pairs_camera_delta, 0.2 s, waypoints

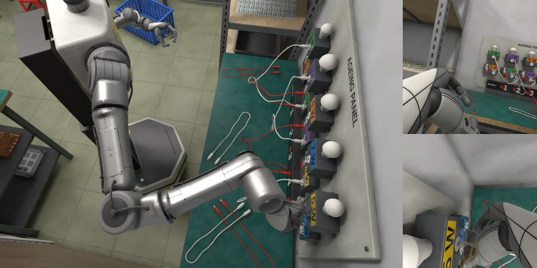R 282 214 704, 76 -9 65, -17 93 33, 0, tips 18 40 122, 19 61 123, 7 48 68, -11 46 61. L -153 -464 1272, 49 86 14, -85 44 28, 11, tips 17 -32 122, 18 -70 124, 7 -47 80, -11 -44 71. Base. Camera 1868, -2 -45 -90

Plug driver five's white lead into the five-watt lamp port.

R: position x=+6 y=+1 z=-1 grip=+1 thumb thumb_x=+5 thumb_y=+34 thumb_z=-21 index index_x=+8 index_y=-32 index_z=-24 middle middle_x=+0 middle_y=+0 middle_z=+0 ring ring_x=+0 ring_y=+1 ring_z=-1 | L: position x=+0 y=+0 z=+0 rotation rx=+0.0 ry=-0.1 rz=+0.0 grip=+1 thumb thumb_x=+0 thumb_y=+0 thumb_z=+0 index index_x=+0 index_y=+0 index_z=-1 middle middle_x=+0 middle_y=+0 middle_z=+0 ring ring_x=+0 ring_y=+0 ring_z=+0 | base forward=+0 left=+0 turn_left=+0.0
